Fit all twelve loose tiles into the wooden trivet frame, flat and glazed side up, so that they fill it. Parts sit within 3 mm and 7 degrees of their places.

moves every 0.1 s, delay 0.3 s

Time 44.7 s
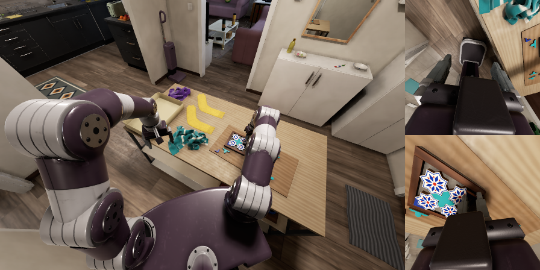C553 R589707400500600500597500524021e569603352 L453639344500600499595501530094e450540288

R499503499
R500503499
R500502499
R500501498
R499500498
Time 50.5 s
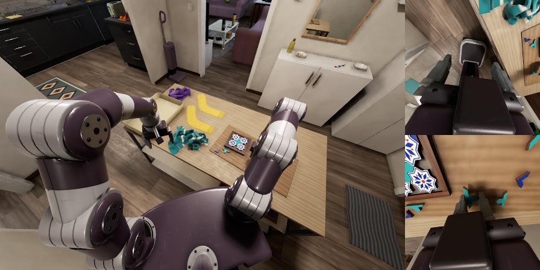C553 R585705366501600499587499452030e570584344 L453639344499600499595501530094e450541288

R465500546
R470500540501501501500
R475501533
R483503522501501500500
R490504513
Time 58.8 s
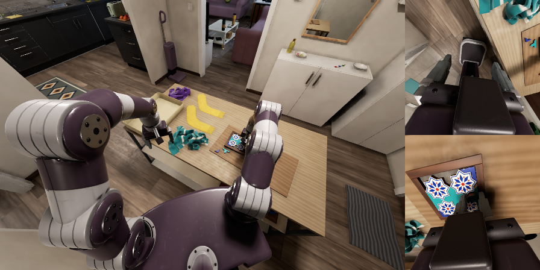C553 R580707389500600500585500448030e565593350 L453639344500600499595501530094e450541288

R500499499
R501500499500499500500
R501501499
R500502499
R499503499
R499503499
R499502499
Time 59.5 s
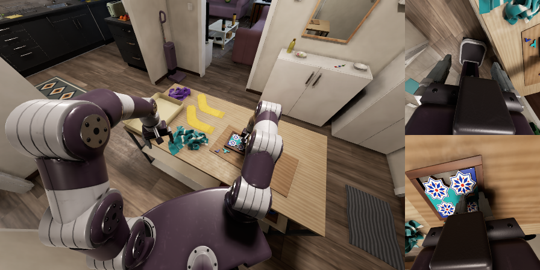C553 R580707389500600500586500449030e566594350 L453639344500600499595501530094e450541288

R499502499
R499502499
hold
R500499499
hold
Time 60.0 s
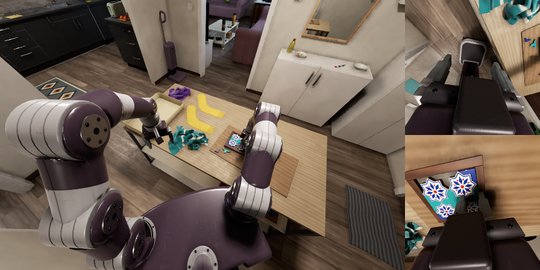C553 R580710389500600500586500449030e566596351 L453639344500600499595501530094e450541288

hold
R499499499500500500515
R499499499500500500509
hold
R500498499
R502495496
R506489491500501500500
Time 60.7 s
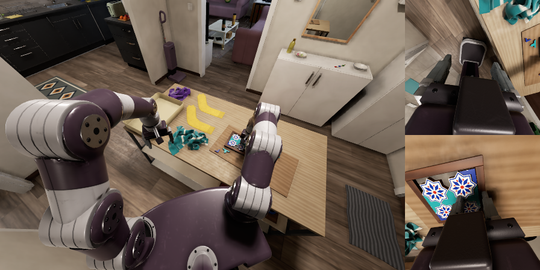C553 R580710389500600500586500448039e566596351 L453639344500600499595501530094e450541288

R516488481500503500500
R529491467500505500500
R537496457500506500500
R539498455500506500500
R539499454500506499500
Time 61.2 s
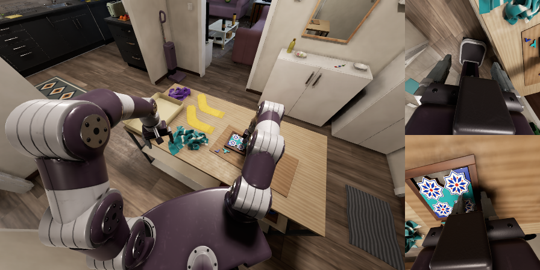C553 R586706383500600500584500446039e571590346 L453639344500600499595501530094e451541288

R539499454499507499500
R538500456499507500500
R536502459499506500500
R529505466500505499500
R518508478500503499500
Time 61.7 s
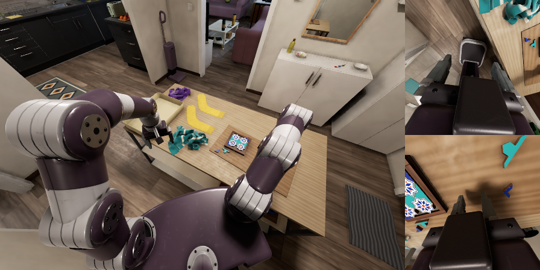C553 R607706360500600501577501436039e588587333 L453639344500600499595501530094e450541288

R509507489
R503503496
hold
R499499499
hold
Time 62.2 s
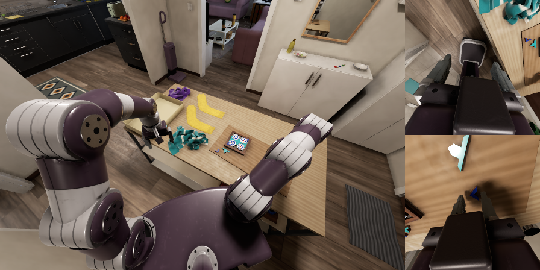C553 R618709347500600501573501432039e595590327 L452639344500600499595501530094e450541288

hold
hold
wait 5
R499505499500500500495
R498510498500500500491
R499509498
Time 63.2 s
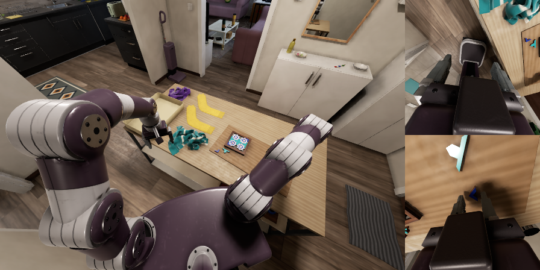C553 R618710347500600500573500432039e595590327 L452639344500600499595501530094e450541288

R500505499
R499502499
R499500499500500500487
hold
R500497499
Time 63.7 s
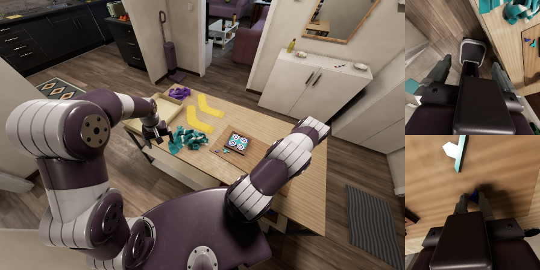C553 R618714347500600500573500432030e595593328 L452639344500600499595501530094e450541288

R499488500500501500500
R496479503500502500500
R485477517500505500500
R473481532500509500500
R467489542500510500500
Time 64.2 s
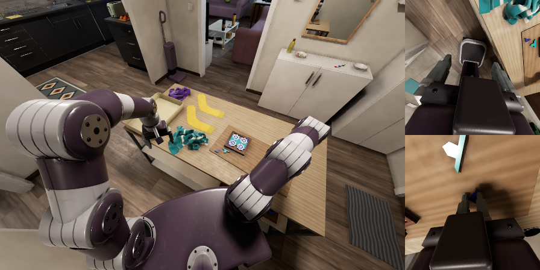C553 R618712347500600500573500431021e595592327 L452639344500600499595501530094e450541288

R464497545500511500500
R463500545501511501500
R464499545501511501500
R464499545501511500500
R463499545501511500500
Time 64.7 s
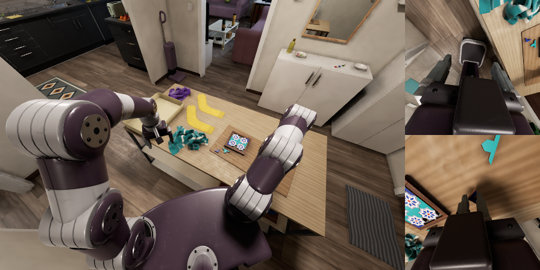C553 R604704365501600499561499421021e583587337 L453639344500600499595501530094e450541288

R463499546501511501500
R463499546501511501500
R464500545501510500500
R465500543501510500500
R470501536501509500500
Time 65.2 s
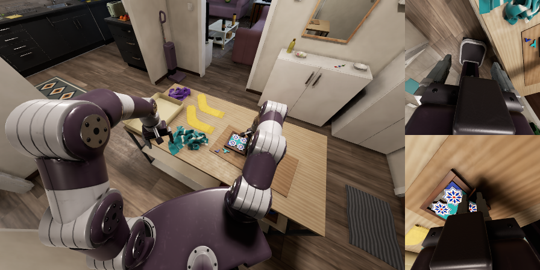C553 R583704392500600499541499409021e565595351 L453639344500600499595501530094e450541288

R476502529501508500500
R484504520501505501500
R490504511501503501500
R495503504
hold
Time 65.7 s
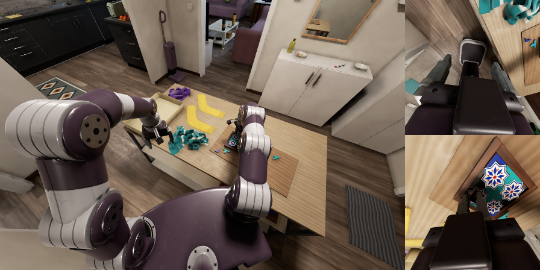C553 R567705412500600499526499403021e555609357 L453639344500600499595501530094e451541287

hold
hold
hold
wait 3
R499499499
R499500499500501500500
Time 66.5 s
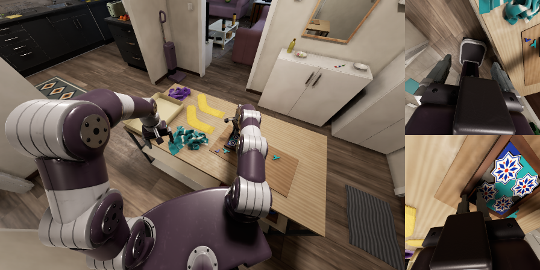C553 R565707414499600500524500403021e554611357 L453639344500600499595501530094e450541288

R499502498
R499503498
R499503499
R499502499
R499502499
R500502498
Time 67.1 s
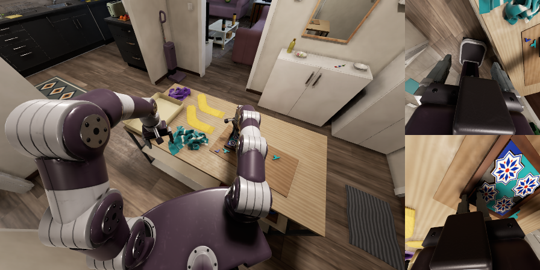C553 R565708414499600500523500403021e554613357 L453639344500600499595501530094e450541288

hold
hold
hold
R499499499500500500514
R499499499500500500509
hold
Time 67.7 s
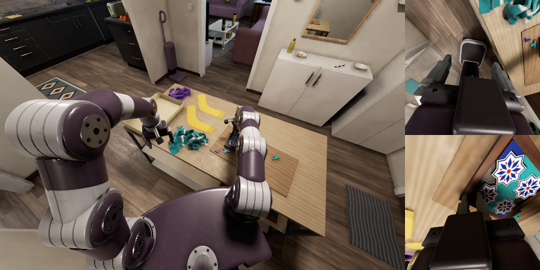C553 R565710414499600500523500403021e554614357 L453639344500600499595501530094e450541288

hold
R499497498
R496492495
R491488490501499499511
R480489478
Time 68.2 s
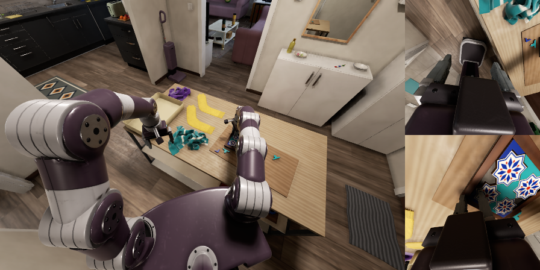C553 R565710414499600500523500403030e554614357 L453639344500600499595501530094e450541288

R468493466500498500500
R463495460499498500500e480464497 Le500502501
R461497458499498500500
R461499458499498500500
R461500458499498500500
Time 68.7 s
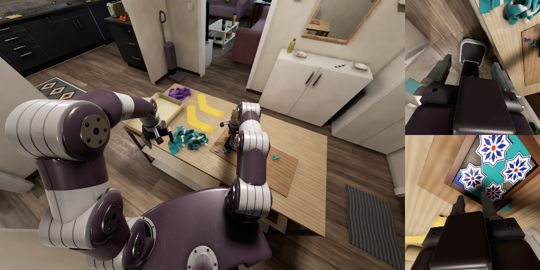C553 R553706401500600501526501403041e547595356 L453639344500600499595501530094e451541288

R464501462499498501500
R470504467500498501500
R479507477500498500500
R488508487
R495506494
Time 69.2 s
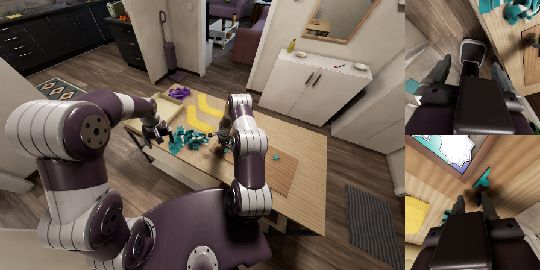C553 R534707381500600501529501404041e535586352 L453639344500600499595501530094e451541288

hold
hold
hold
hold
hold
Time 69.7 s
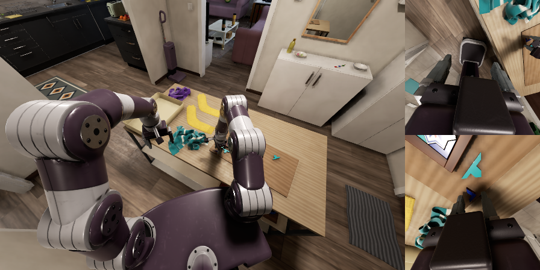C553 R530710377500600500530500405041e532587352 L453639344500600499595501530094e451541288

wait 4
R499504499500500500493
R498510499500501500489
R498510499
R499506500
hold
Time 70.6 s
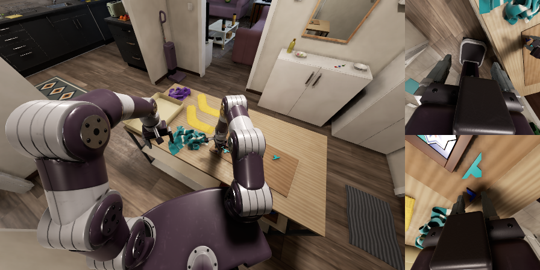C553 R530711377500600500530500405030e532589353 L453639344500600499595501530094e451541288

R500500499500500500487
hold
R500497499
R500489499
R504481499
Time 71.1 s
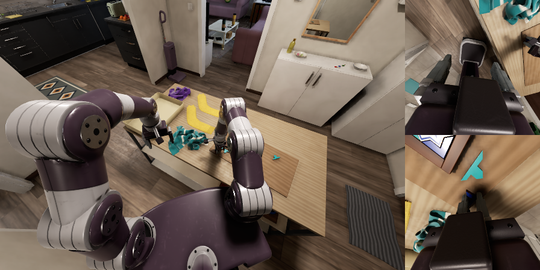C553 R530714377500600500529500404020e532591353 L453639344500600499595501530094e451541288

R521478499
R539480498500502500500
R551488498
R556496498500502500500
R556499498500502500500
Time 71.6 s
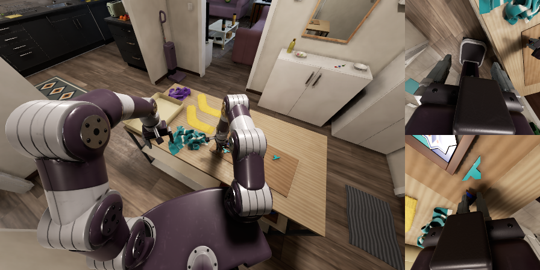C553 R537706377500600501529501404021e539583351 L453639344500600499595501530094e451541288

R552500498500502499500
R544501497500502499500
R535502498500502499500
R524503499
R514504499
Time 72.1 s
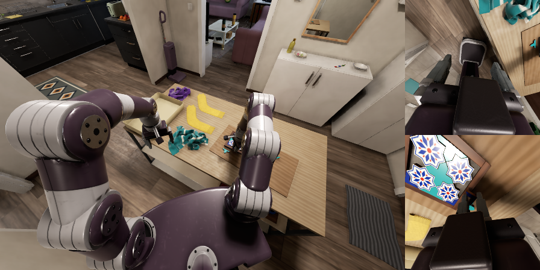C553 R565705377499600500525501403021e559584348 L453639344500600499595501530094e450541288

R506503499
R501500499
hold
hold
hold
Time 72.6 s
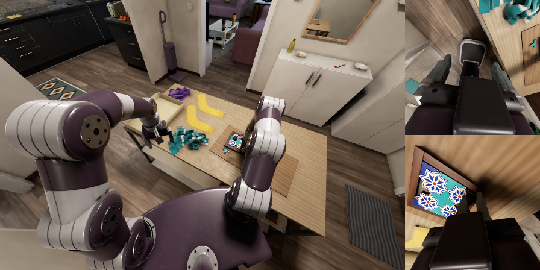C553 R574707377500600500524500403021e564586348 L453639344500600499595501530094e450541288

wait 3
R500500499
R500502499
R499503499
R499503499
R499503499
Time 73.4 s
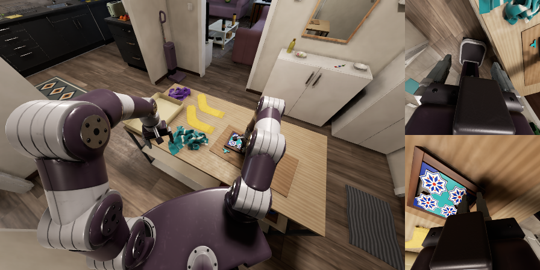C553 R575707377500600500524500403021e564587348 L453639344500600499595501530094e450541288

R499502499
R500502499
R500502498
hold
R499499499
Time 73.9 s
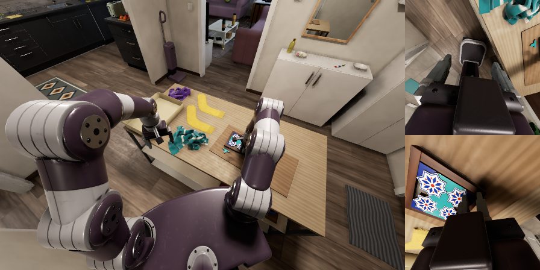C553 R574709377500600500524500403021e564589349 L453639344500600499595501530094e450541288

hold
hold
R500499499500500500515
R500499499500500500509
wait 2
R503495498
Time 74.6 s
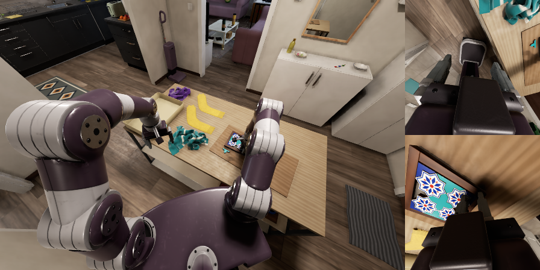C553 R574710377500600500524500403036e564589349 L453639344500600499595501530094e450541288

R509489497
R524488495500499500519
R543492492
R555496489500499500500
R559498488500498499500
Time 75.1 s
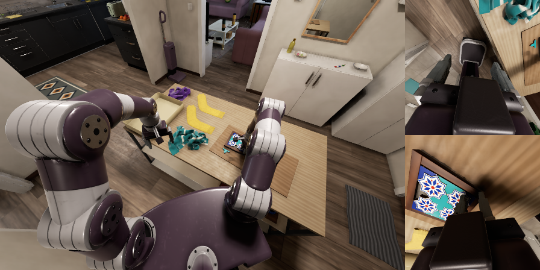C553 R578707376500600500524500403030e568587347 L453639344500600499595501530094e451541288

R560499488
R560499489500499499500
R558500489500498499500
R554502489
R543505491500499499500
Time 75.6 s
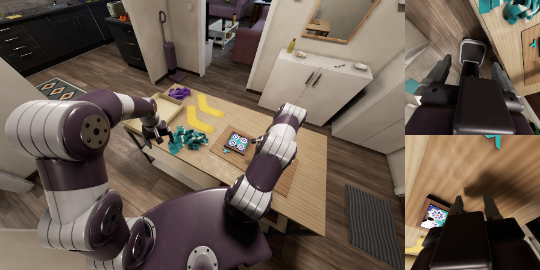C553 R608706370499600500527500404049e586592338 L453639344500600499595501530094e450541288

R527508494
R514507497
hold
hold
hold
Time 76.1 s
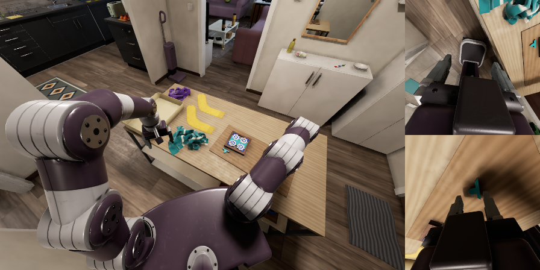C553 R630708367499600500529500404049e595601333 L452639344500600499595501530094e450541288

hold
hold
hold
hold
R499505499500500500494
R498510498500500500490
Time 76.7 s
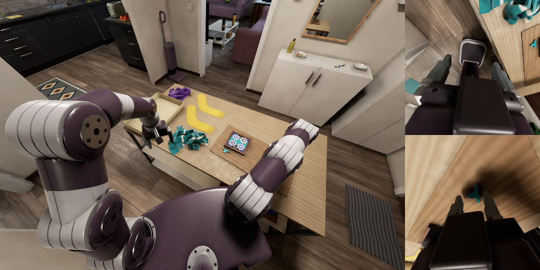C553 R631709366500600500529500404049e596602333 L452639344500600499595501530094e450541288

R498510498
R499506499
hold
hold
R500499499500500500487
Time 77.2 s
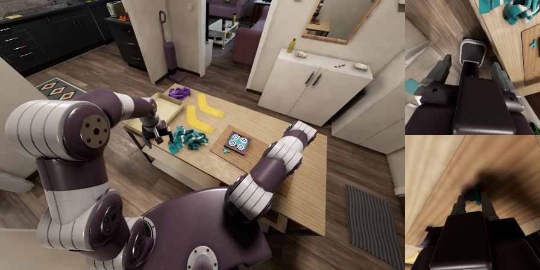C553 R631714366500600500529500404039e596606333 L452639344500600499595501530094e450541288

R500499499
R499497499
R498488499
R495478501501502500500
R478477505501509500500
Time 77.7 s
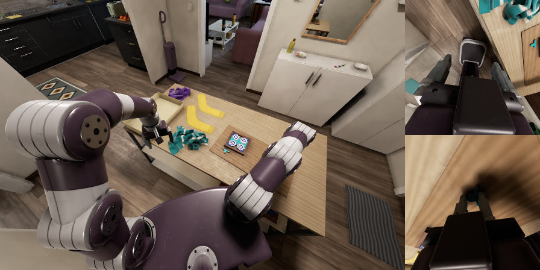C553 R631713366500600500529500404030e596606334 L452639344500600499595501530094e450541288

R460481510500515500500
R450489513499518500500
R446496514499519501500
R445499514500519501500
R445499514500519501500
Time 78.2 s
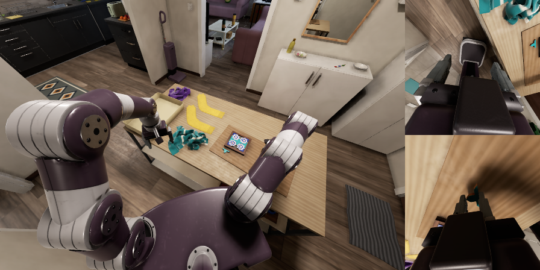C553 R616704371501600500509500400030e588593338 L452639344500600499595501530094e450541288

R445499514500518501500
R445499514500518501500
R446499514501519500500
R448500513500518500500
R455501512500515501500
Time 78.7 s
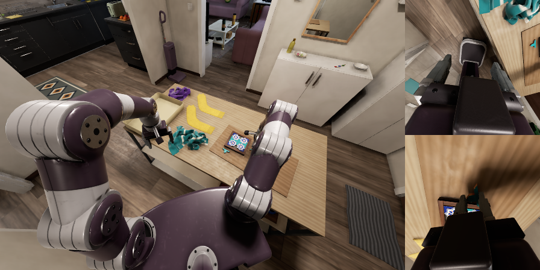C553 R590704378500600500478500402030e574588344 L453639344499600499595501530094e450541288

R464502510500512501500
R475503506501509501500
R485503503501506500500
R493502501
hold
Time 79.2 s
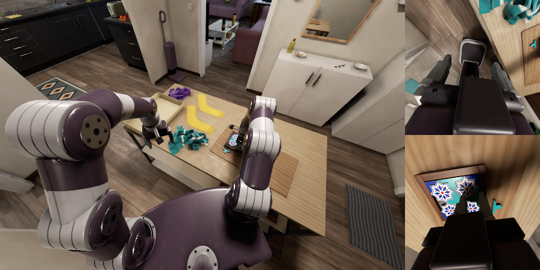C553 R566706385500600500450500413030e557588351 L453639344500600499595501530094e451541288

hold
hold
R499499498
hold
hold
hold
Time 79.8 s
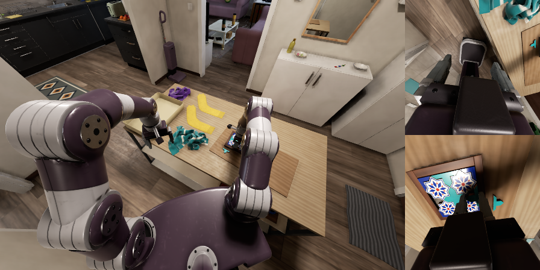C553 R564706385500600500448500415030e556589351 L453639344500600499595501530094e450541288

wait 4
R499501500
R499502500500499500500
R500502499
R500502499
R499503499
R499503499
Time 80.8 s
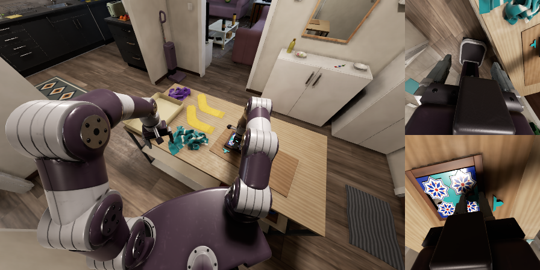C553 R564708385500600500449500414030e556590352 L453639344500600499595501530094e450541288

R500502499
R500501499
hold
hold
R499499499
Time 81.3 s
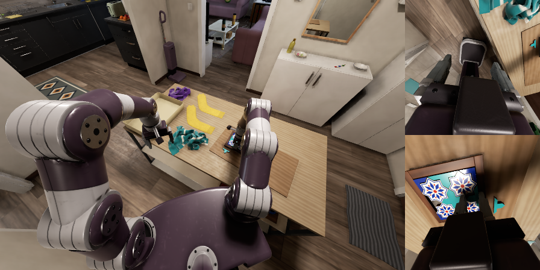C553 R564710385500600500449500414030e556592352 L453639344500600499595501530094e450541288

hold
R500499499500500500514
R500499499500500500509
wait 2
R495495497
R487488494
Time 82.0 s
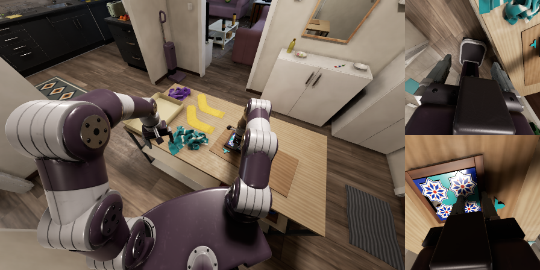C553 R564710386500600500449500414039e556592352 L453639344500600499595501530094e450541288

R473487488500501500510
R457494481500502500500
R457502481
R470508486
R485509492
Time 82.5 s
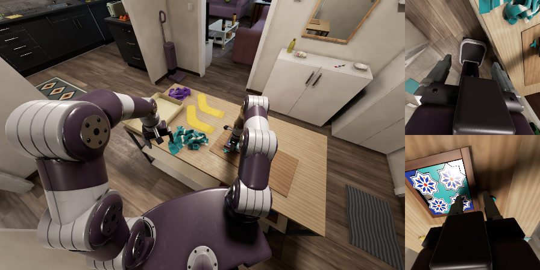C553 R552706381500600500447501415049e548586351 L453639344499600499595501530094e450541288

R495505496500501501500
hold
hold
hold
hold
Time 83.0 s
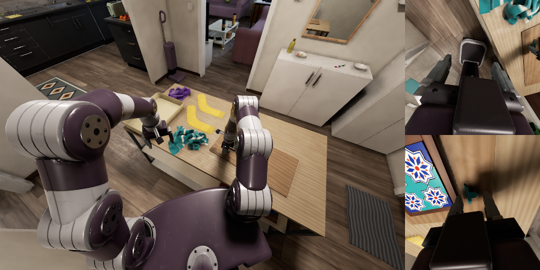C553 R544710377500600500447500416049e543587351 L453639344500600499595501530094e451541288

hold
R499499499
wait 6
R500505499500500500494
R500510499500501500490
R500509499
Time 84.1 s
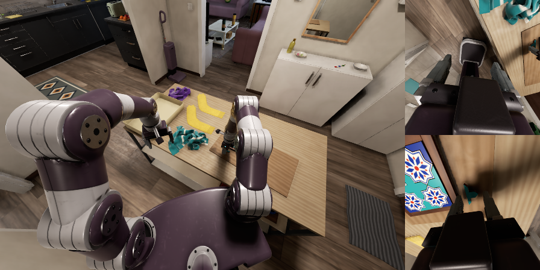C553 R544709377500600500446500416049e543587351 L453639344500600499595501530094e451541288

R500506500
hold
R499500499500500500479
hold
R500497499
